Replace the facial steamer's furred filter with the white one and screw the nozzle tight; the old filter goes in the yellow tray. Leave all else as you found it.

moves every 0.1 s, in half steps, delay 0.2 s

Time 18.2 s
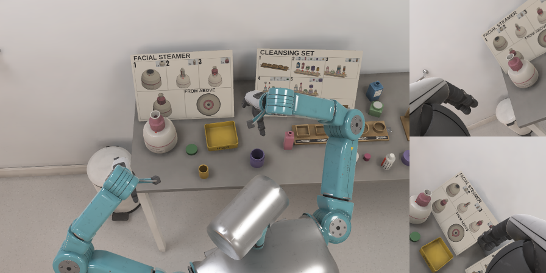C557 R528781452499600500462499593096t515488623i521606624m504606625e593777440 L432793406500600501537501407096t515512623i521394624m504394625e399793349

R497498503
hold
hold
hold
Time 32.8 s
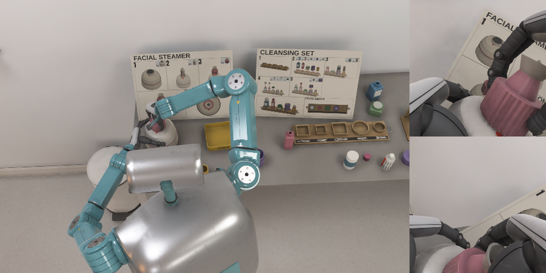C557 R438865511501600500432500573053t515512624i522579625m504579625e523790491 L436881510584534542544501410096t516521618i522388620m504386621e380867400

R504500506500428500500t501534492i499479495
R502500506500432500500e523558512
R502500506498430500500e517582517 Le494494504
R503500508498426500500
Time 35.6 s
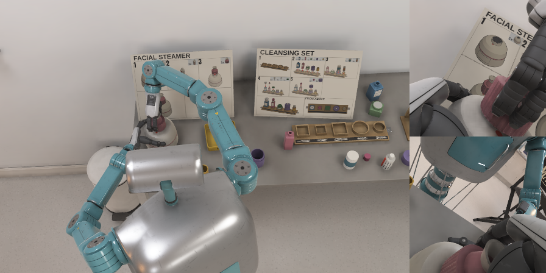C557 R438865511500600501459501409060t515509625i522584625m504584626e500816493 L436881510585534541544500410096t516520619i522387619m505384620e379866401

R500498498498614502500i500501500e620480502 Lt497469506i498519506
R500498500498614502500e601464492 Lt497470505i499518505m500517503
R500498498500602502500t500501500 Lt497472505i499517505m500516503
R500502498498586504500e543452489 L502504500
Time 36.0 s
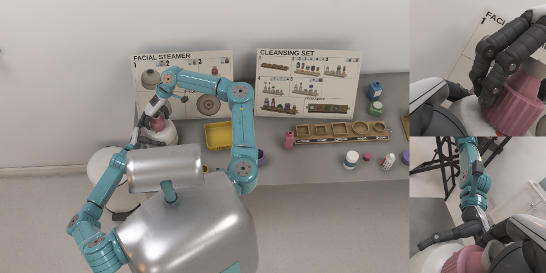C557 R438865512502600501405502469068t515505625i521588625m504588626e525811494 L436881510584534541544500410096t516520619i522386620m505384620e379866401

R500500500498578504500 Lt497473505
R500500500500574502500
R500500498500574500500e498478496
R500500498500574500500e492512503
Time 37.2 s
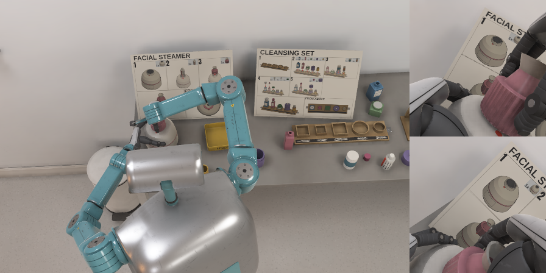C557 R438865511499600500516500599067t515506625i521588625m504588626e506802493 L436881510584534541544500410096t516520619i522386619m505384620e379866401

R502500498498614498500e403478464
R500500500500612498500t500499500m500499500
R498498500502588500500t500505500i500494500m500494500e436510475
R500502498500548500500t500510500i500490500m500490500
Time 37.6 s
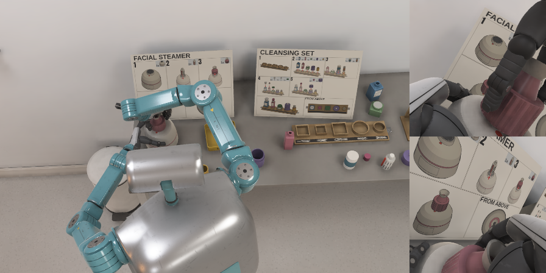C557 R438865511500600500584500554067t515506625i521588625m504588626e486800487 L436881510585534541544500410096t516519619i522386619m505384620e379866401

Rt500505500i500497500m500499500
R500500500500498500500t501516498i499490499m500496499
R500500500500464500500t502529494i499481497m500492497
R500500502500422500500t503536491i499475495m500488497
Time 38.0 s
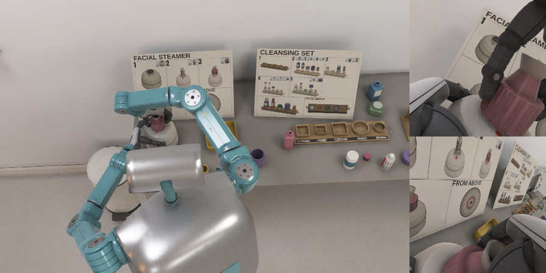C557 R438865511500600500593500536055t515513625i521583626m504582626e482801485 L436881510584534541544500410096t516520619i522386619m505384620e379866401

R502498502500396500500t502534491
R500498502500388500500t503536490i499472494m501485497e579468520
R500498502500386500500t503534491i500474495m501487498
R500498502500386500500t503530493i500478496m501488498e595482516
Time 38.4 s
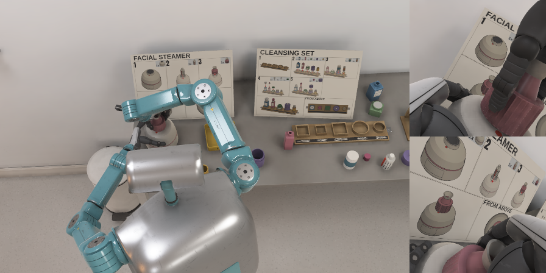C557 R438865511500600500550500587052t515515624i521581625m504581625e495796489 L436881510585534541544500410096t516520619i522386619m505384620e379866401

R500498502500388500500t502526494i500481497m501490498
R498500500500388500500t502522496i499485498m500493499e600502510
R498500500500388500500t502518497i499487498m500494499
R500500500498390500500t502516498i499489499m500495499e580512500
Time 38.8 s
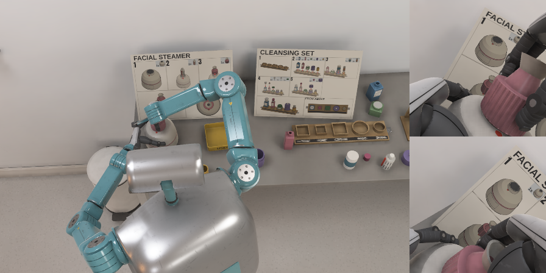C557 R438865511500600500469500595052t514513624i521581625m504580625e516794492 L436881510584534541544500410096t516520619i522386619m505384620e379866401

R500500500498400500500t502514498i500490499e555500494 Le502500500
R500500500500414500500t501517498i500488499
R498500500500426502500t501521497i500485498m501493499 Li498517505m500517503
R498500500500428502500t501525495i500482497m501492498
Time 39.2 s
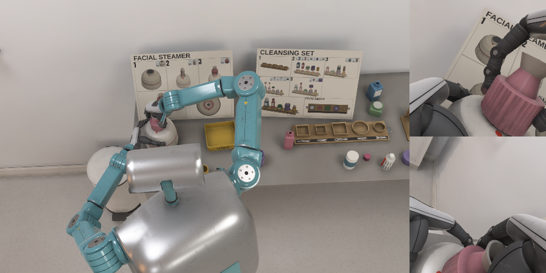C557 R439865511501600500413501550053t515513624i521581625m504580625e529795491 L436881510585534541544500410096t516520619i522386619m505384620e379866401

R498500500500426500500t502526495e507560511
R498498500500424498500i499483498e493578513
R500498500500418500500t502525496i499484498m500493499e477580512
R500500500500406500500
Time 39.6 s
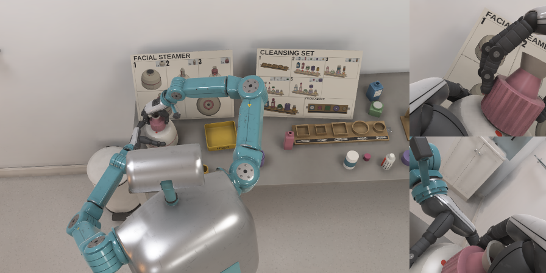C557 R438865511501600500400501491052t515513624i521580625m504579625e530807493 L436881510584534541544500410096t516520619i522386619m505384620e379866401

R500500500500396500500
R498500500500388500500t501523496i500484498
R498500500500386498500i500485498
R500500498500386498500i499485498e353492480
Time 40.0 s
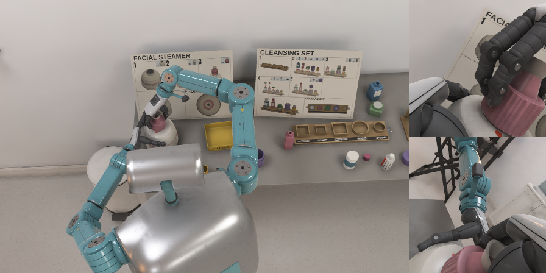C557 R438865511499600500427500432052t516513624i521581626m504580625e515817495 L436881510584534541544500410096t516520619i522386619m505384620e379866401

R500500498500398498500
R500498498502440498500
R500500498502480496500
hold
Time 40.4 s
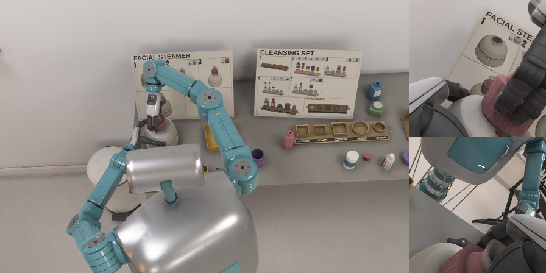C557 R438865511498600500484499401052t516513624i521581626m504579625e490816490 L436881510585534541544500410096t516520619i522386619m505384620e379866401

hold
R500500500500496498500t500515498i500490499m500496499 Lt497474506m500518504
R500498500500492498500t500503500i500498500m500499500
R500498498500498498500t500499500i500501500m500501500
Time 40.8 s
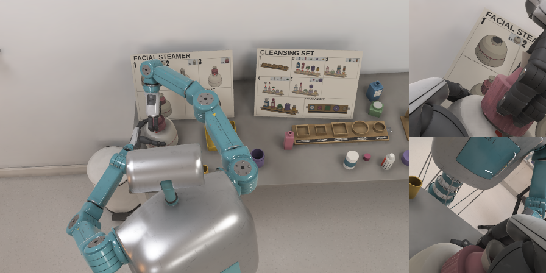C557 R438865511499600500487500401053t516513624i521581626m504579625e489816489 L436881510584534541544500410096t516520619i522386619m505384620e379866401

R500500500500512498500t500499500i500501500m500502500
R502500502502550498500t499499500i500502500m500502500
R502500502502590498500t500498500i500503500m500503500e624498534 Lt498472506
R504498500500610500500t500495500i500506500m500506500 Lt498471506i499517505
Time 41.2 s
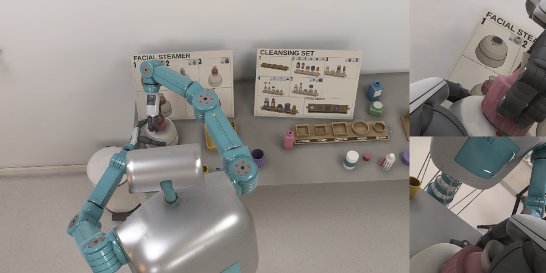C557 R438865511501600501465501406058t516510624i521583626m504582625e494816491 L436881510584534542544501410096t516521619i522387620m505385621e379866401

R502498498498614502500t500496500i500506500e633490513 Lt498467506i498519505m500518503
R500498500500612504500i500502500 Lt498466506i498520505m500519503
R502498500500608502500e593468493
R500498500500596502500e565448489
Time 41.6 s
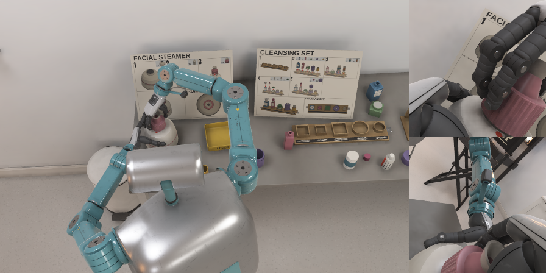C557 R438864511501600501412502453067t516506625i521589626m504587625e521814495 L436881510584534542544501410096t516520618i522387620m505385621e379867401

R500498498500582502500e535426487
R502500498500574502500t500501500
R502500500500572502500e503440488
R500502500500570502500
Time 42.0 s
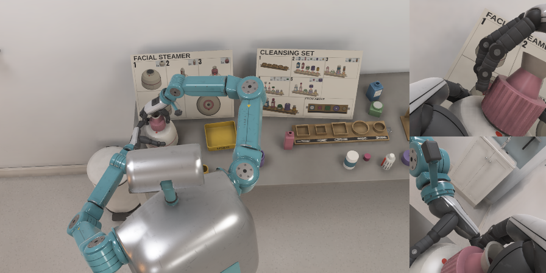C557 R438864511501600501401501515067t516506625i521588626m504587625e530800492 L436881510584534542544501410096t516520619i522387620m505385621e379866401

R498500498500570502500
R500500500500578500500
R500498502500590500500e454482500 Lt498468506i499519505
R498498502500600502500e434480499 Lt498469506i499518505m500518503
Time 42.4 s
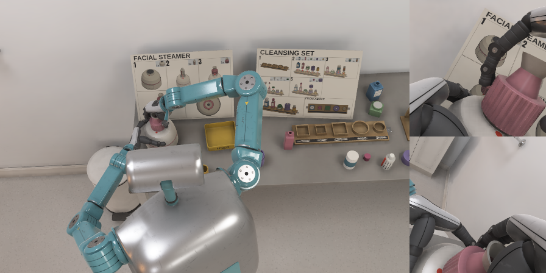C557 R439865511501600500423501564066t516506625i521588626m504587625e527793491 L436881510584534542544501410096t516520619i522387620m505385621e379866401

R498500500500606502500 Lt498470506
R500502502500612500500e400490492 Lt498471506i499517505
R500500502500614498500
R500500500500614498500 Lt497473506i498516505
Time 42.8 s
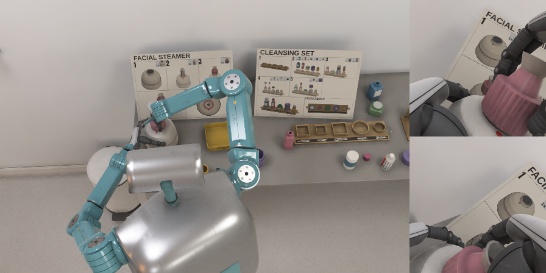C557 R438864511499600499489500599066t516506625i521588626m504587625e510790490 L436881510584534541544500410096t516520619i522387620m505385621e379866401

R500500498500614498500e403516480 Lm500517504
R500502496500614498500
R498502496500614500500 Li499515505
R498502498498598500500t500504500i500497500m500495500
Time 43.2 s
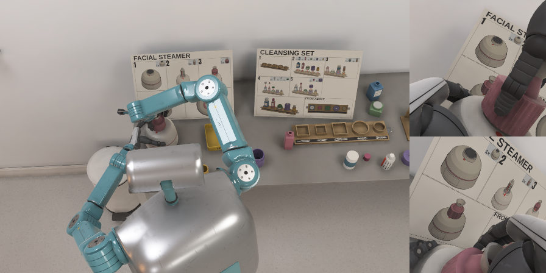C557 R439864512500600501566500575066t516506625i521588626m504587625e490793487 L436881510584534542544501410096t516521619i522387620m505385621e379866401

R500500498498560500500t500510500i500491500
R500500498500524500500t499504500i500490500m500495500
R500500500500502500500t499504500i500496500m500495500
R500500500500476500500t500502500i500499500m500499500e508486503
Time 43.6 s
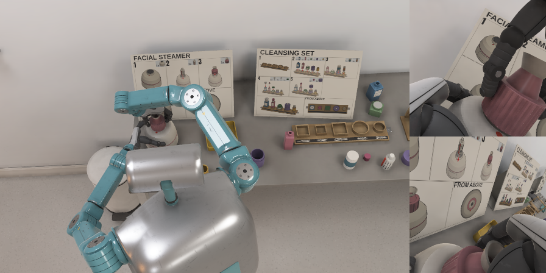C557 R438864511500600500594500535056t515512625i521582626m504582625e482800484 L436881510584534542544501410096t516521618i522387620m505385621e379866401

R500500500500434500500t501518498i499489499m501495499 Lt498473506i498514504m500516503
R500500502500402500500t502532493i499479496m501490497
R500500502500390500500t503538489i499474494m501487496e575460518
R500500502500386500500t503537490i499475495m500488497
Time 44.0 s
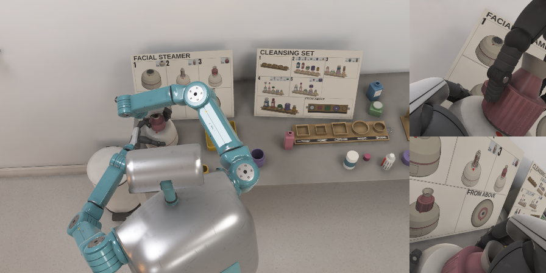C557 R438864511500600500571500570053t515514624i521581626m504581625e489795487 L436881510584534542544501410096t516521618i522387620m505385621e379867401

R500498500500386500500t503536490m501487497 Lt498471506i499516505m500517503
R500498502500388500500t503533492i499478496m501488498e599492516
R500500502500388500500t502528494i499481497m501490499
R500500500500390500500t502523496i499484498m501492499e598506506
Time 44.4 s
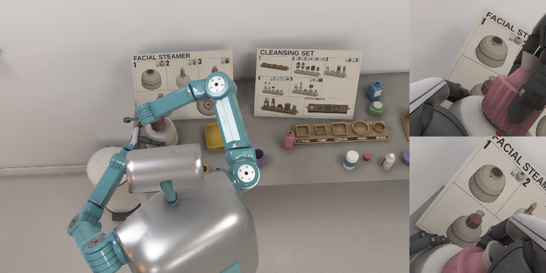C557 R438864511500600500495500600052t515514624i521581625m504580625e508790490 L436881510584534542544501410096t516521618i522387620m505385621e379866401

R500500500500398500500t501518497i499487498m501494499
R500500500498404500500t501515498i499489499m501495499
R500500500498414500500t501514498i500490499e544514500
R500500500500424502500t501516498i500488499m501494499
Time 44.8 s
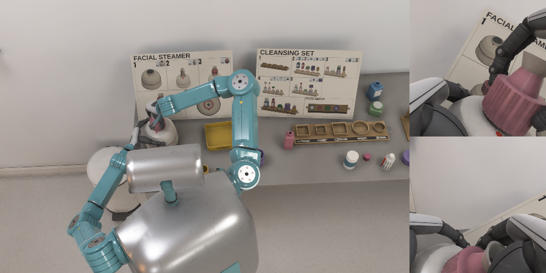C557 R438864511501600500427501569053t515513624i521581625m504580625e526793491 L436881510584534542544501410096t516521618i522387620m505385621e379867401

R500500500500428500500t501522496i499485498m500492498
R500500502500428500500t502525495i499483497m500491498e513556511
R500500502500426500500t502526495e507580515
R500500502500424500500
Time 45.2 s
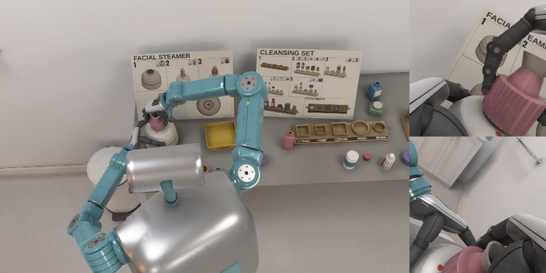C557 R438864511501600500402501521053t515513624i521581625m503580625e530799492 L436881510584534542544501410096t516520619i522387620m505385621e379866401

R500500500500416500500t501525496i499484498
R500500500500404500500
R500500500500394500500
R500500500500388498500t500523496i499485498m501493499
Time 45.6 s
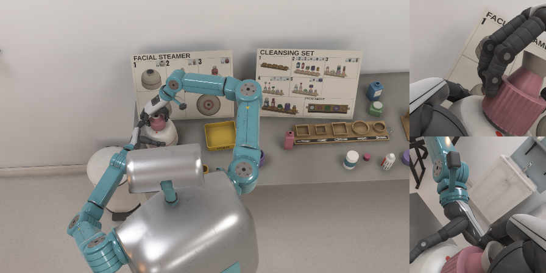C557 R438864511500600500413500451052t516513624i521581625m503579625e524812495 L436881510584534542544501410096t516520619i522387620m505385621e379867401

R500500500500386498500e364506489
R500500500500386498500 Li498515505
R500500500500410498500
R500500498500454498500
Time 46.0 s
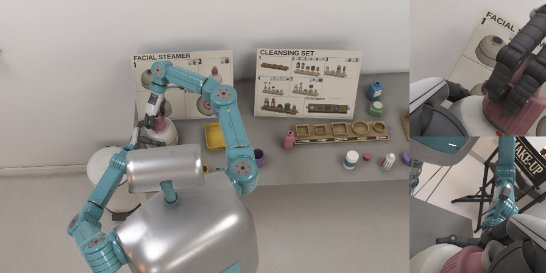C557 R438864511499600500467500406052t517513624i521581625m503580625e498815492 L436881510584534542544501410096t516520619i522387620m505385621e379866401

Lt498473506i498515504m500516503
Rt498523496
hold
R500500500500498496500t499512498i500492499m501496499
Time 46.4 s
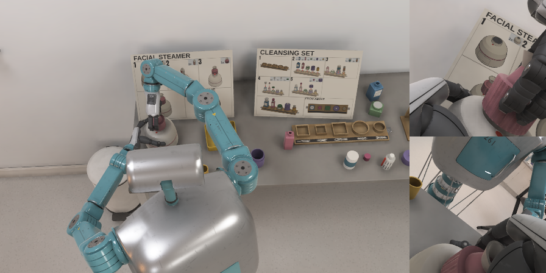C557 R438864511499600500486500401052t516513624i521581625m503580625e490815490 L436881510584534542544501410096t516520619i522387620m505385621e379866401

R500500500500494498500t501500500i500500501m500499500 Lt498471506m500517503
Rt501499500i500501500m500501500
R500500500500502500500t500499500i500502500m500502500
R500502500500530498500t500499500i500502500m500503500 Lt499470506i499516505
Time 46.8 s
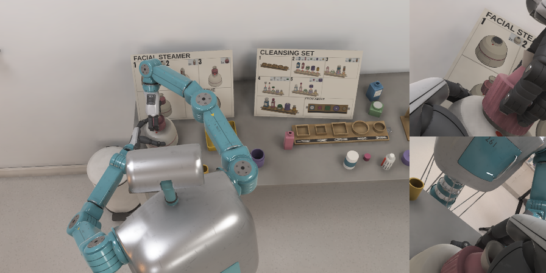C557 R438864511500600500489500401056t517511624i521582626m503580625e488815489 L436881510584534542544501410096t516520619i522387620m505385621e379866401

R502502502500572498500t500498500i500503500m500503500e600496530
R504500502502602500500t500494500i500505500m500506500
R504498500500614502500t499495500i500503500 Lt498469506
R500498498500614502500t499498500e626486506
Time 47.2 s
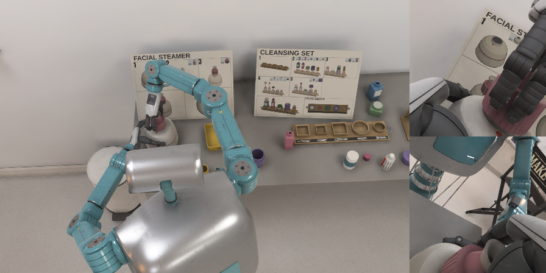C557 R438864512501600501447502416062t517508624i522586626m503585625e505814494 L436881510584534542544501410096t516520619i522387620m505385621e379867401

R500498500500610502500t499500500
R500498500500602504500m501500500e579458490
R500500500500590504500
R500500500500580502500
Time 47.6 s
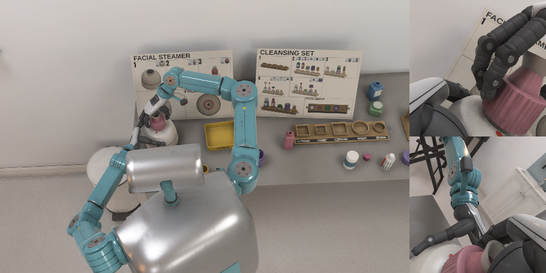C557 R438864511501600501401501488067t516506624i522587626m504588625e527809494 L436881510584534542544501410096t516520619i522387620m505385621e379866401

R500500498500576502500e515450489
R500498498500574502500e499444490
R500498498500572502500
R500502500498576500500e476468496
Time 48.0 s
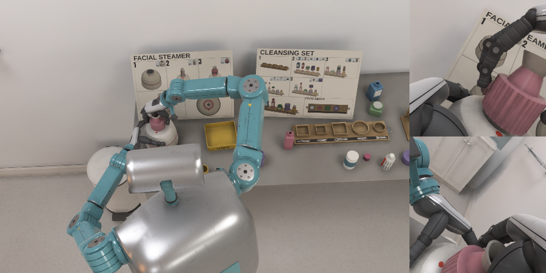C557 R439864511501600500407501536067t516506624i522587626m504588625e530798492 L436881510584534542544501410096t516520619i522387620m505385621e379866401

R500500502500588500500
R498498502502596502500
R498498502502604502500e420488500
R500500502500610500500 Lt498471506i498516505
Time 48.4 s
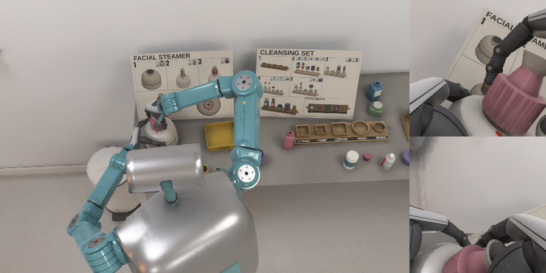C557 R439864511500600500445500584067t516506624i522587626m504588625e522793492 L436881510584534541544501410096t516520619i522386620m505384621e379866401

R500500502500614500500e393494489
R500502500500614500500
R500502498500614498500
R500502498498614498500e405526480 Lt498472506i499515505m500517503
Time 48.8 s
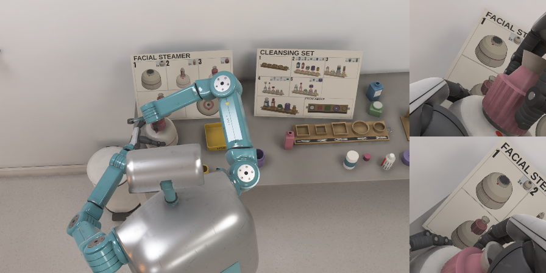C557 R439864512499600501524500597067t516506624i522587626m504588625e502792490 L436881510584534541544501410096t516520619i522386620m505384621e379866401

R498502498498614500500
R498500496500606500500t500503500i500499500m500497500
R500502496500572498500t500509500i500493500m500492500
R500502498500534500500t500501500i500501500m499500500
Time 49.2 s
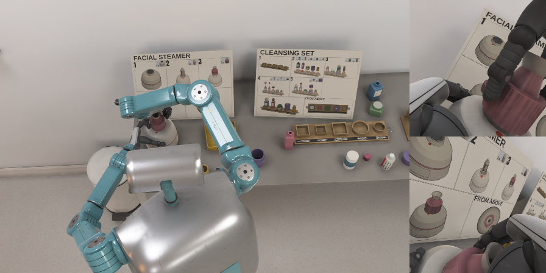C557 R438864511500600500587500549066t516506624i522587626m504587625e485799486 L436881510584534542544501410096t516520619i522387620m505385621e379866401

R500502500500508500500t500511500i499494500m500497500
R502500502500488500500t501524496i499485498m500492498e504488500
R500500502500448500500t502538491i499475496m500486497
R502500502500408500500t502538489i500476495
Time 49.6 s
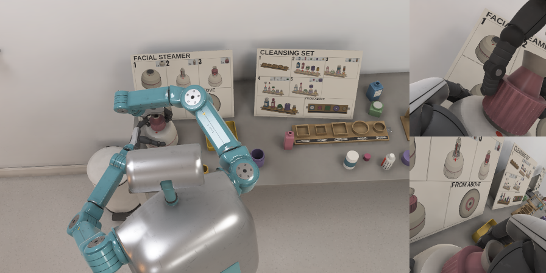C557 R438864511500600500592500538054t516513625i521582626m504582625e483800485 L436881510584534542544501410096t516520619i522387620m505385621e379867401

R502498502500390500500t503539488i500474494m501485497e573464520
R502498502500386500500t503537489i499475495m501486497
R502498502500386500500t503533491i499479496m500488498e593476516 Lt498470506
R502498502500386500500t502528494i499483498m500490499
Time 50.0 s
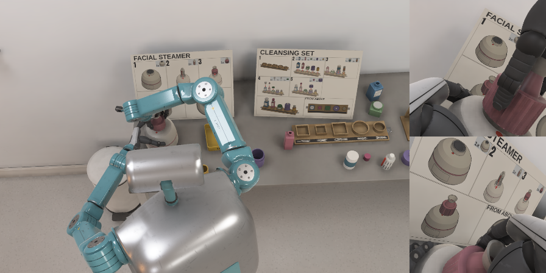C557 R438864511500600500543500590052t515514624i521581625m504581625e497793489 L436881510584534542544501410096t516520619i522387620m505385621e379866401

R502498502500386500500t501523496i500486498m500492499e603500512
R502498502500386500500t500519497i500489499m501494499
R500500502500388500500t500516498i500490499m501495499e590510501
R500500500498390500500t500515498i499492499
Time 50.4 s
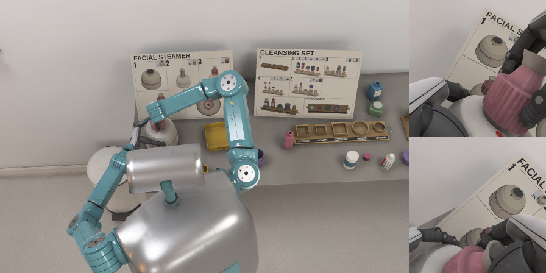C557 R438864511501600500462500592053t516513624i521581625m504581625e518793492 L436881510584534542544501410096t516520619i522387620m505385621e379866401

R500500500498404500500t500518498i499490499e548506496
R500500502500420502500t500524496i499486498m500492498
R500500502500428502500t501529494i500482497m500490498
R500500502500428502500e513556511
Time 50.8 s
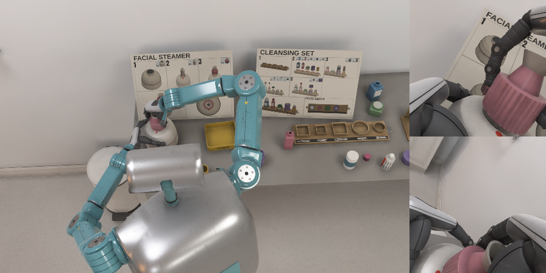C557 R439864511501600500411501545053t516513624i521581625m504581625e529794491 L436881510584534542544501410096t516520619i522386620m505385621e379866401

R500500502500426500500e503574514
R500500502500424500500t501528494
R500500502500416500500t501527495i499484498
R500500502500404500500t501526495m500491499
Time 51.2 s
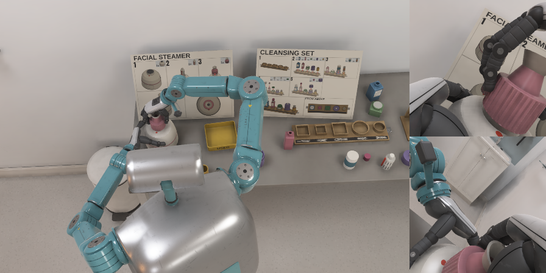C557 R439864511501600500400501493053t516513624i522581625m504581625e530807494 L436881510584534542544501410096t516520619i522387620m505385621e379867401

R500500502498394500500t501525495i499485498m500492499
R498500502498390500500t500524495i499485498e386516499
R498500500500386498500t500523496
R498500500502384498500i500486498
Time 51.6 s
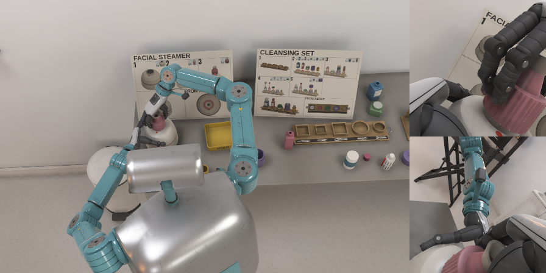C557 R439864511500600500431499427053t517514624i521581625m504581625e512814495 L436881510584534542544501410096t516520619i522387620m505385621e379866401

R498500500500410498500t499523496 Lt498469506
R500500498500456498500
hold
hold
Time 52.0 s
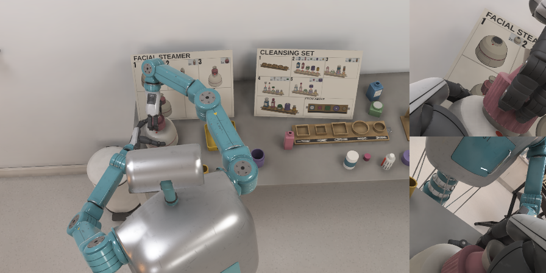C557 R438864511499600500485500401053t517513624i522581625m504581625e490814490 L436881510584534542544501410096t516520619i522386620m505385621e379866401

hold
R500500500500496498500t499512499i499493500m500496500
R500500500500492498500t500501500i500501500m500500501
R500500500500498500500t500499500m500501500
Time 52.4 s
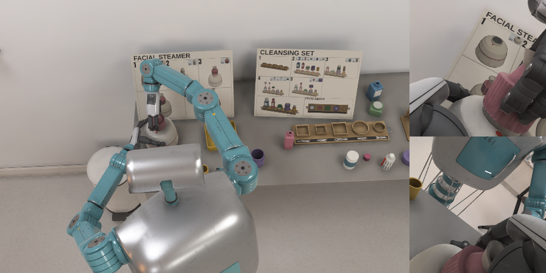C557 R439863511500600500487500401053t516513624i521581625m504581625e489814489 L436881510584534542544501410096t516520619i522386620m505385621e379866401

R500500500500512500500t500499500i500501500m500502500
R500500500500546500500t500499500i500502500e564496523
R500500502500580500500t500498500i500503500m500503500
R504500502500596500500t500494500i500506500m500505500
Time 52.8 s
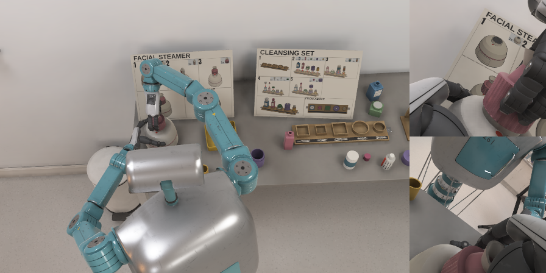C557 R438863511500600501474501403058t516510625i521583625m504583626e494814491 L436881510584534542544501410096t516520619i522386620m505385621e379866401

R502500500500600502500t499495500i500503500e623490514
R500500500500602502500t499497500
R502498500498600502500
R502498500498594504500t500501500e577470492
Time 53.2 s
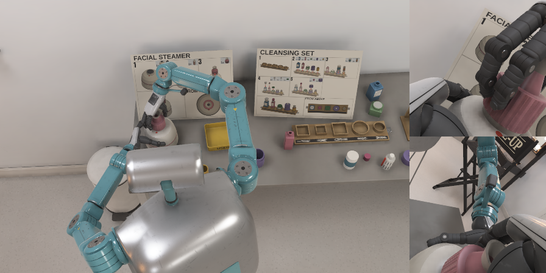C557 R438864511501600501417502444067t515506625i522588625m504587626e519812495 L436881510584534542544501410096t516520619i522386620m505385621e379866401

R500498500500590504500e557452489
R500500500500584502500
R500500500500578502500e511444489
R500500500500576500500e501460492
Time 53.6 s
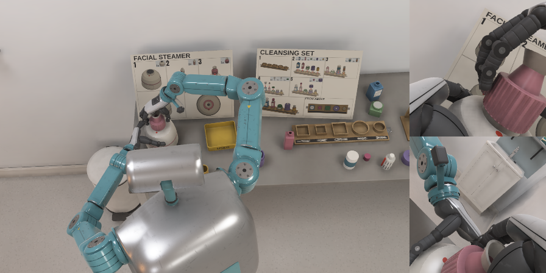C557 R439864511501600500400501508067t515506625i522587625m504588626e531803493 L436881510584534542544501410096t516520619i522386620m505385621e379867401

R500498498500578500500e496498500
R500500500500582502500e485524507 Lt498471506i498514504
R500500504500588502500
R498500502500594500500
